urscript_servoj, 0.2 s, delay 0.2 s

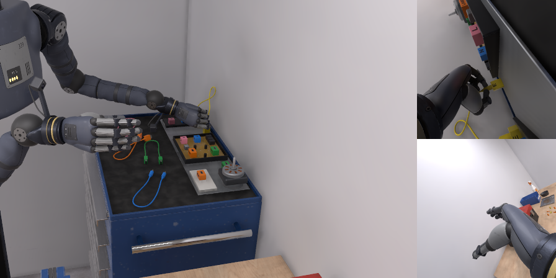R joints 5 12 3 136 10 -43 81, 540 -211 378, 76 65 -4, 63 -72 28, 96, tips 15 -12 123, 21 106 124, 4 106 125, -13 107 122, -28 104 102. L joints -13 37 10 92 28 -12 -65, 526 537 49, 62 69 -38, -75 66 -2, 0, tips 16 -37 106, 18 -57 109, 7 -45 63, -10 -43 56, -22 -42 51. Torso joints 895. Base. Camera 960 -1114 841, -23 87 -45, 96 28 6
servoj([0.0907, 0.2164, 0.0508, 2.3708, 0.1760, -0.7450, 1.4144]) # right
rq_move(0) # right
set_thumb([0.015, -0.012, 0.123]) # right
set_index([0.021, 0.106, 0.124]) # right
set_middle([0.004, 0.106, 0.125]) # right
set_ring([-0.013, 0.107, 0.122]) # right
set_little([-0.028, 0.104, 0.102]) # right
servoj([-0.2353, 0.6514, 0.1819, 1.6107, 0.4952, -0.2081, -1.1303]) # left
rq_move(255) # left
set_thumb([0.016, -0.037, 0.106]) # left
set_index([0.018, -0.057, 0.109]) # left
set_middle([0.007, -0.045, 0.063]) # left
set_ring([-0.010, -0.043, 0.056]) # left
set_little([-0.022, -0.042, 0.051]) # left
set_torso([0.895])
set_base([0.000, 0.000, 0.0000])

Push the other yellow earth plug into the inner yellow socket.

servoj([0.0938, 0.2147, 0.0485, 2.3705, 0.1734, -0.7479, 1.4140]) # right
servoj([-0.2361, 0.6563, 0.1836, 1.6193, 0.4953, -0.2302, -1.1244]) # left
rq_move(249) # left
set_thumb([0.016, -0.034, 0.107]) # left
set_index([0.017, -0.060, 0.110]) # left
set_middle([0.007, -0.044, 0.064]) # left
set_little([-0.021, -0.041, 0.051]) # left
